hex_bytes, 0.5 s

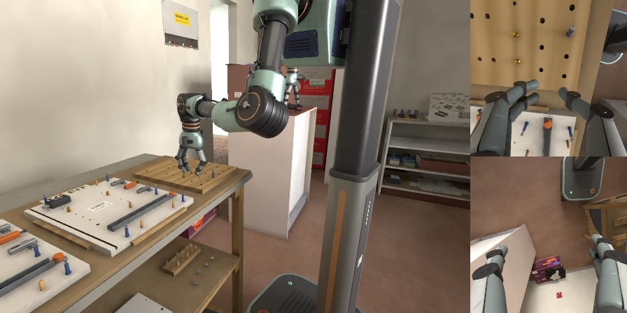R 297 113 1388, 0 100 0, -65 0 -76, 126, tips 0 -75 146, 12 74 147, -12 74 147. L -154 306 852, -5 99 9, 88 9 -47, 29, tips 0 24 145, 12 -23 146, -12 -22 146. Base. Camera 393, 0 29 96, 100 0 0

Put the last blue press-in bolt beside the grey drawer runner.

8007F3804800800800000800800800800800800800800800BD093580E7F88147FFC4D800800800800800800800800800800800800
